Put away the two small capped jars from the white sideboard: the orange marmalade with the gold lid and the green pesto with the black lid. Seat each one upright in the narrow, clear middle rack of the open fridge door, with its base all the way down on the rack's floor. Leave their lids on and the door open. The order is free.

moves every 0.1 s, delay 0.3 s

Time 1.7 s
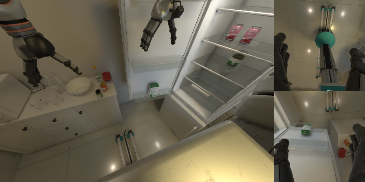C548 R526541359500600500406500466126t500425645i523574647m500574647r477574647e601498321 L421559325500600500594500534126t500576645i523426647m500426647r477426647e367515263 E480548

hold
B500500497
B500500489
B500500477
B500500466
B500500456
B500500447
B500500439
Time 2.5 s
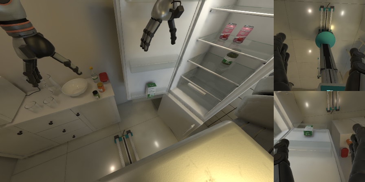C548 R526541359500600500406500466126t500425645i523574647m500574647r477574647e601498321 L421559325500600500594500534126t500576645i523426647m500426647r477426647e368515263 E480548

B500500432
B500500427
B500500425
B500500424
B500500423
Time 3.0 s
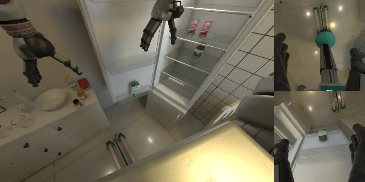C548 R526541359500600500406500466126t500425645i523574647m500574647r477574647e601498321 L421559325500600500594500534126t500576645i523426647m500426647r477426647e368515263 E480548

B500500425
B500500429
B500500435
B500500442
B500500450
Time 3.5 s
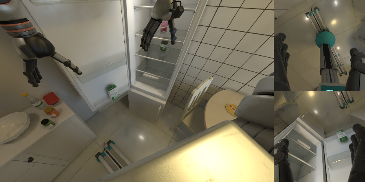C548 R526541359500600500406500466126t500425645i523574647m500574647r477574647e601498320 L421559325500600500594500534126t500576645i523426647m500426647r477426647e367515263 E480548

B500500459
B500500470
B500500481
B500500492
hold
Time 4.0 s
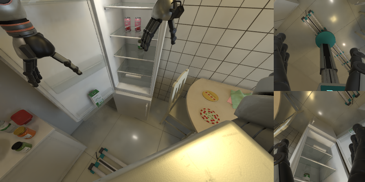C548 R526541359500600500406500466126t500425645i523574647m500574647r477574647e600498321 L421559325500600500594500534126t500576645i523426647m500426647r477426647e367515263 E480548

hold
B500500500 E506499
E526494
E557486
E590477
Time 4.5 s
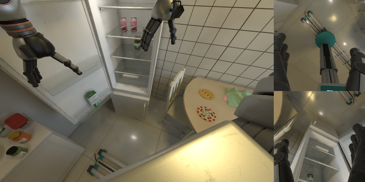C548 R526541359500600500406500466126t500425645i523574647m500574647r477574647e601498320 L422559325500600500594500534126t500576645i523426647m500426647r477426647e368515264 E480548

E618471
E635467
E639466
E630468
E607473
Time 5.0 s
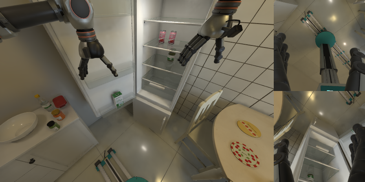C541 R583543331500600500401500514126t500425645i523574647m500574647r477574647e631500262 L474561349500600500599500486126t500576645i523426647m500426647r477426647e398518320 E508541

E575481
hold
hold
hold
hold
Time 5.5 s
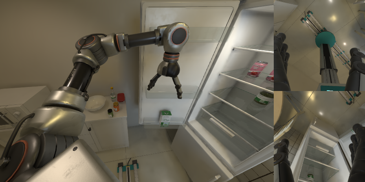C533 R623546272500600500423500564126t500425645i523574647m500574647r477574647e628503188 L540564344500600500577500436126t500576645i523426647m500426647r477426647e459520359 E539533

hold
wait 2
L493503504501499500500t500495500i500505500m500505500r500505500
L484506508501498500500t500489500i500511500m500511500r500511500
L473510513502497499500t500488500i500512500m500512500r500512500
L463514518503496498500t500490500i500511500m500511500r500511500
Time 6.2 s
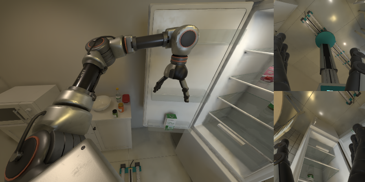C533 R624546270500600500424500565126t500425645i523574647m500574647r477574647e627503186 L541565344500600501576500435126t500575645i523427647m500427647r477427647e461521360 E540533

L457517522504495498500t500493500i500511500m500511500r500511500
L454518523504495499500t500494500i500511500m500511500r500511500e451516500
L454518523504495499500t500494500i500511500m500511500r500511500e450515496
L454518523504494499500t500493500i500504500m500504500r500504500
L455518523504494499500t500492499i500504500m500504500r500504500
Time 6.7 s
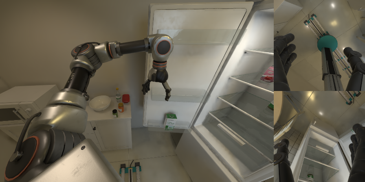C533 R624546270500600500424500565126t500425645i523574647m500574647r477574647e627503185 L521573354503600507581501442096t500560646i523446647m500446647r477446647e439528362 E540533

L455519523504495499500t500491499
L455520524505495499500t500496500i500505500m500505500r500505500
L456522524505494499500t500501500i500501500m500501500r500501500
L458524525504494499500t500498500
L459525526504495499500t500488500i500506500m500506500r500506500
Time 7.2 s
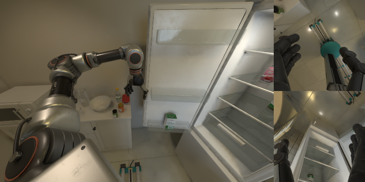C533 R624546270500600500424500565126t500425645i523574647m500574647r477574647e627503185 L496583368506599515587503450079t500551645i523453647m500453647r477453647e411541357 E540533

L461527526505495499500t500497500i500499500m500499500r500499500
L463529526505494499500t500494500i500502500m500502500r500502500
L465531527504494499500t500503500i500497500m500497500r500497500
L467532528505494499500
L469534529505494499500
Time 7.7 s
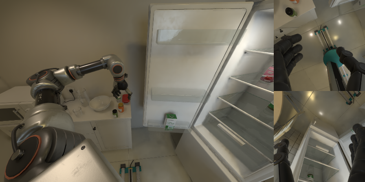C533 R624546270500600500424500565126t500425645i523574647m500574647r477574647e627503185 L474598383506597523592504460072t500546645i523455647m500455647r477455647e392555346 E540533

L471536529505495498500
L473537528505495498500e489511486
L475538529505494498500e493509490
L476539530505494498500e496507494
L476539529505495498500
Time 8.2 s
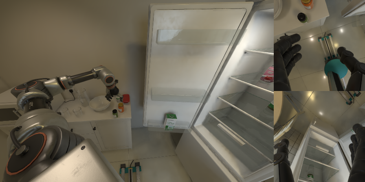C533 R624546270500600500424500565126t500425645i523574647m500574647r477574647e627503185 L457617399506595531595504470076t500548645i523454647m500454647r477454647e383562337 E540533

L477540529505495499500
L479541529505494499500
L481542528505494498500
L482543527505495498500
L486542525505495498500
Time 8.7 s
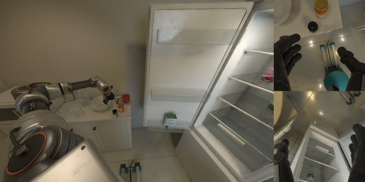C533 R624546270500600500424500565126t500425645i523574647m500574647r477574647e627503185 L444639415505592539598503481076t500548645i523454647m500454647r477454647e383563337 E540533

L491540522505495498500
L495535517504496498500
Re500500500 L498529513503497499500e517507514
L500521509503498499500
L501514505502498499500
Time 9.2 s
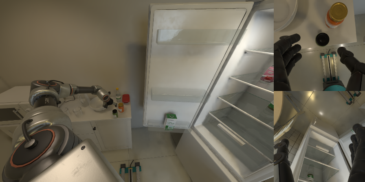C533 R624546270500600500424500565126t500425645i523574647m500574647r477574647e627503185 L436662428504589546600501490076t500548645i523454647m500454647r477454647e393563346 E540533

L502506503
hold
hold
hold
hold
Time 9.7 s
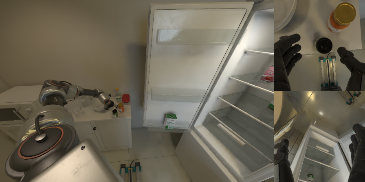C533 R624546270500600500424500565126t500425645i523574647m500574647r477574647e627503185 L436668430503587548600500493076t500548645i523454647m500454647r477454647e397565350 E540533

hold
L501500500
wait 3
L504506503
L507512505
L508520506
L508526506
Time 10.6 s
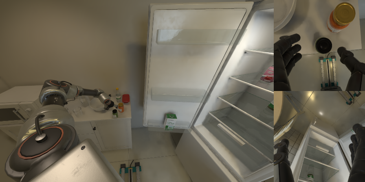C533 R624546270500600500424500565126t500425645i523574647m500574647r477574647e627503186 L437669431503587548600500493076t500548645i523454647m500454647r477454647e398566351 E540533

L505530504
L501530501
L500527500
L500523500
L500518500
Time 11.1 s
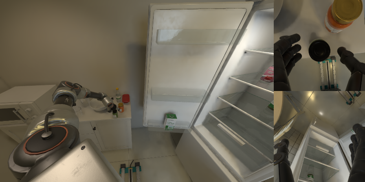C533 R624546270500600500424500565126t500425645i523574647m500574647r477574647e627503185 L440683433503588548600500493076t500548645i523454647m500454647r477454647e408572356 E540533

L500512500
L499506500
hold
hold
hold
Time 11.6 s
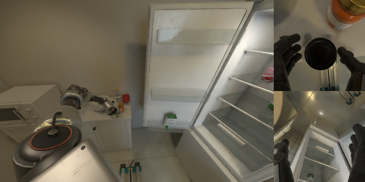C533 R624546270500600500424500565126t500425645i523574647m500574647r477574647e627503185 L440692433503587548600500493076t500548645i523454647m500454647r477454647e413578358 E540533

Lt500495500i500504500m500504500r500504500
hold
Li500504500m500504500r500504500
Lt500496500i500505500m500505500r500505500
Lt500496500i500505500m500505500r500505500
Lt500496500i500505500m500505500r500505500
Lt500496500i500505500m500505500r500505500
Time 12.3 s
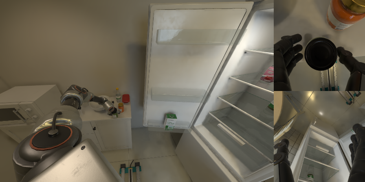C533 R624546270500600500424500565126t500425645i523574647m500574647r477574647e627503185 L440692433503587548600500493068t500544645i523457647m500457647r477457647e413578358 E540533

Lt500495500i500505500m500505500r500505500
Lt500495500i500505500m500505500r500505500
Lt500500499i500505500m500505500r500505500
Li500505500m500501500r500505500
Li500506500r500506500
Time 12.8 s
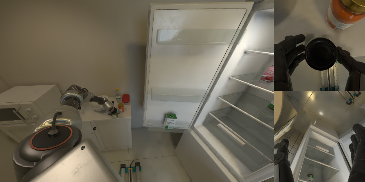C533 R624546270500600500424500565126t500425645i523574647m500574647r477574647e627503185 L440692433503587549600500493057t500539646i523465647m500465647r477465647e413578358 E540533

Li500506500r500506500
Li500506499r500501499
Li500506499
Li500506499
Li500499500m500501499r500501500
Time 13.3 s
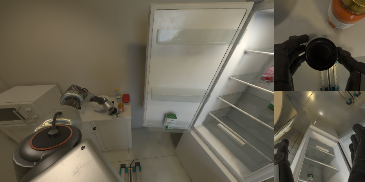C533 R624546270500600500424500565126t500425645i523574647m500574647r477574647e627503185 L440692433503587548600500493057t500540645i523473647m500466647r477470647e413578358 E540533

Lt500487499i500504499m500507499r500507499
Lt500474494i500511497m500513497r500513497
Lt500466490i500517495m500518496r500517496
L500495500t500468490
L500488500t500468490i500518495m500519496r500519496
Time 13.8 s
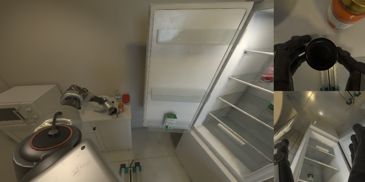C533 R624546270500600500424500565126t500425645i523574647m500574647r477574647e627503185 L440692433503587548600500493053t500538645i523476646m500467647r477471646e413578358 E540533

L500476500r500519495
L500464499501500500500
L503454497502500500500
L506448495503500500500
L509447493503500499500
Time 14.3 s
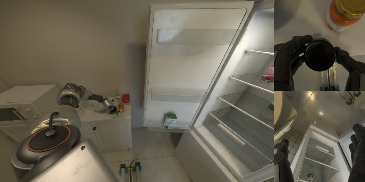C533 R624546270500600500424500565126t500425645i523574647m500574647r477574647e627503185 L441683433503587549600500493051t500537644i523478646m500467647r477472647e408572356 E540533

L511448491502500499500
L514450489502500500500
L518451487502500500500
L521452485502500500500
L523454483503500500500
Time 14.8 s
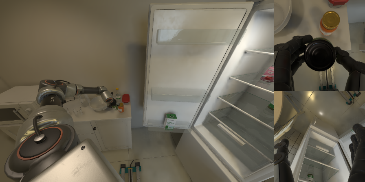C533 R624546270500600500424500565126t500425645i523574647m500574647r477574647e627503185 L446655429504584554600500493051t500537644i523478646m500467647r477472647e393563347 E540533

L524455482
L524455481502500500500
L524455481503500500500
L525455482503500499500
L525455482502500499500
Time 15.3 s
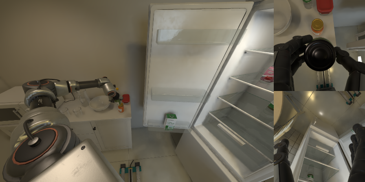C533 R624546270500600500424500565126t500425645i523574647m500574647r477574647e627503185 L457630419504582557600500493051t500537644i523478646m500467647r477472647e388561342 E540533

L525455481502500500500
L526456481502500500500
L528457482502500500500
L531459483502500500500
L535463484502500500500e525483519
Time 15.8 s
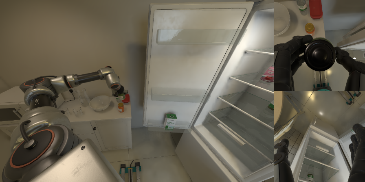C533 R624546270500600500424500565126t500425645i523574647m500574647r477574647e627503185 L470606409505579562600500493051t500537644i523478646m500467647r477472647e390558344 E540533

L540467485503500500500e532482523
L544470487503500500500e538480524
L547477489502500500500
L550482491502500500500
L551488492503500500500e549479519
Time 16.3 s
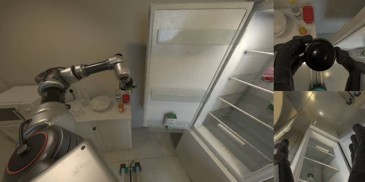C533 R624546270500600500424500565126t500425645i523574647m500574647r477574647e627503185 L490587401505576565600500493051t500537644i523478646m500467647r477472647e405550355 E540533

L552492495503500500500
L553495497502500500500
L553499498
L553500498501501499500
L552500499
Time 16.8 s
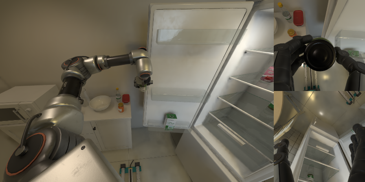C533 R624546270500600500424500565126t500425645i523574647m500574647r477574647e627503185 L518580398504573568600501493051t500537644i523478646m500467647r477472647e433540365 E540533

L552500499
L552499499
L553499499
L553500499
L550500499
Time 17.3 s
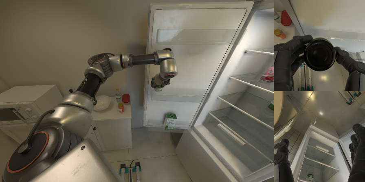C533 R624546270500600500424500565126t500425645i523574647m500574647r477574647e627503185 L547581397505572569600500493051t500537644i523478646m500467647r477472647e462538366 E540533

L546499499
L540499500
L533499500
L524499500
L516499500
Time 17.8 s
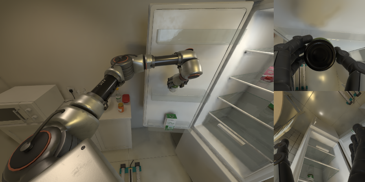C533 R624546270500600500424500565126t500425645i523574647m500574647r477574647e627503185 L574582396505573569600500493051t500537644i523478646m500467647r477472647e488539360 E540533

L509498500
hold
hold
L499499500
hold
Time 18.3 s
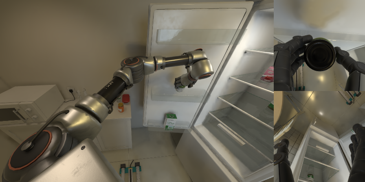C533 R624546270500600500424500565126t500425645i523574647m500574647r477574647e627503185 L583582396505572569600500493051t500537644i523478646m500467647r477472647e496539356 E540533

L501501503i500515495m500519495
L502505509
L503510514498500501500
L504515516496501501500
L504520514493501501500
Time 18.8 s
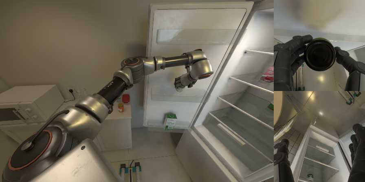C533 R624546270500600500424500565126t500425645i523574647m500574647r477574647e627503185 L583583398505572569600500493051t500537644i523478646m500467647r477472647e497540356 E540533

L502524510489500502500
L501525508487500502500
L502525506487500502500
L501521505489500502500
L501514504492500501500
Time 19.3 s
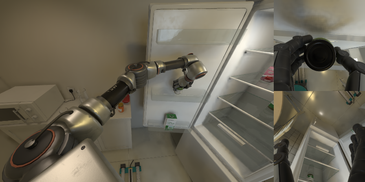C533 R624546270500600500424500565126t500425645i523574647m500574647r477574647e627503185 L585595405503583556600502492051t500537644i523478646m500467647r477472647e502548354 E540533

L500508502495500500500
L500502500
hold
hold
L500499499
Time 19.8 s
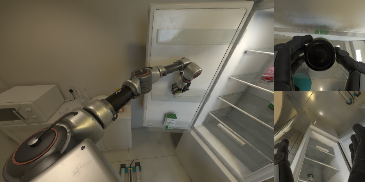C533 R624546270500600500424500565126t500425645i523574647m500574647r477574647e627503185 L585603407501590544600503492051t500537644i523478646m500467647r477472647e507552352 E540533

hold
hold
L500499499
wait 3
L500501499
L500503499
L499503499
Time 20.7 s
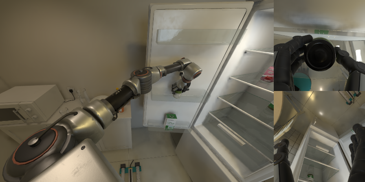C533 R624546270500600500424500565126t500425645i523574647m500574647r477574647e627503185 L585603407501590544600503492051t500537644i523478646m500467647r477472647e507552352 E540533

L499503499
L500503499
L500503499
L500503499
L500504500
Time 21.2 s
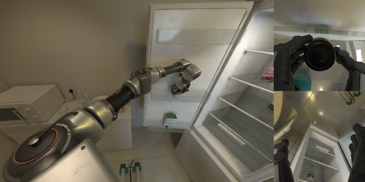C533 R624546270500600500424500565126t500425645i523574647m500574647r477574647e627503185 L585605407501590544600503492051t500537644i523478646m500467647r477472647e506553352 E540533

L500499500
hold
hold
hold
hold
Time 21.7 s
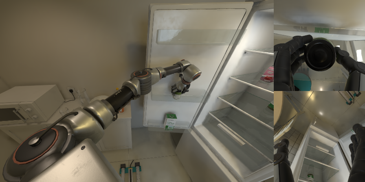C533 R624546270500600500424500565126t500425645i523574647m500574647r477574647e627503185 L585605407501590544600503492051t500537644i523478646m500468647r477472646e506553352 E540533

hold
L500500500t500472492i500513496m500516496r500516495
Lt500488498i500505499m500507499r500507499
Lt500501500i500499500m500499500r500499500
Lt500501500i500499500m500499500r500499500
Lt500501500i500498500m500498500r500498500
Lt500501500i500498500m500498500r500498500
Lt500504500i500495500m500496500r500495500
L500500500t500509500i500484500m500492500r500488500
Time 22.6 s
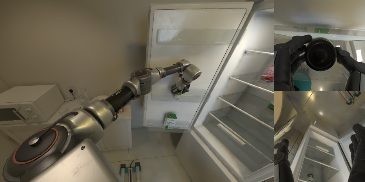C533 R624546270500600500424500565126t500425645i523574647m500574647r477574647e627503185 L585605407501590544600503492056t500540645i523475647m500466647r477470647e507553352 E540533

Li500484500m500494500
Lt500504500r500493500
Lt500499500m500498500r500497500
L500494497503500500500t500502500i500493500m500495500r500495500
L500486494507500499500t500501500m500495500r500495500
L499477490512500497500
